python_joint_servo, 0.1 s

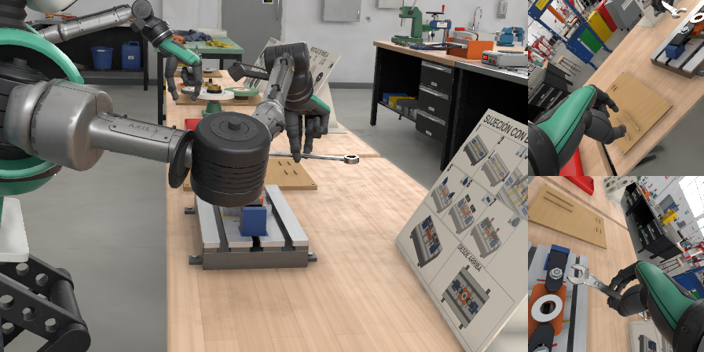R joints 86 37 -65 99 71 -68 11, 574 -37 148, 9 2 -100, 69 72 7, 12, tips 15 33 124, 24 60 125, 6 60 125, -10 43 56, -22 42 51. L joints 100 92 -73 106 105 -70 -16, 475 398 194, 1 0 -100, -86 51 -1, 17, tips 15 -25 124, 15 -69 125, 6 -43 74, -10 -40 66, -21 -39 60. Torso joints 204. Base. Camera 32 -1099 437, 39 88 -27, 92 -39 4
right.servo_j([1.502, 0.651, -1.130, 1.728, 1.232, -1.188, 0.190])
right.gripper.move(0.012)
right.move_thumb(0.015, 0.033, 0.124)
right.move_index(0.024, 0.060, 0.125)
right.move_middle(0.006, 0.060, 0.125)
right.move_ring(-0.010, 0.043, 0.056)
right.move_little(-0.022, 0.042, 0.051)
left.servo_j([1.738, 1.604, -1.270, 1.845, 1.829, -1.219, -0.285])
left.gripper.move(0.017)
left.move_thumb(0.015, -0.025, 0.124)
left.move_index(0.015, -0.069, 0.125)
left.move_middle(0.006, -0.043, 0.074)
left.move_ring(-0.010, -0.040, 0.066)
left.move_little(-0.021, -0.039, 0.060)
torso.move(0.204)
base.move(0.000, 0.000, 0.000)

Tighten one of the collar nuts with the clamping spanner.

right.servo_j([1.468, 0.626, -1.152, 1.700, 1.207, -1.142, 0.138])
right.gripper.move(0.000)
right.move_thumb(0.018, 0.056, 0.116)
right.move_index(0.022, 0.047, 0.121)
right.move_middle(0.006, 0.049, 0.120)
right.move_little(-0.021, 0.042, 0.051)
left.servo_j([1.738, 1.605, -1.270, 1.846, 1.831, -1.219, -0.284])
left.move_index(0.014, -0.069, 0.125)
left.move_ring(-0.010, -0.040, 0.065)
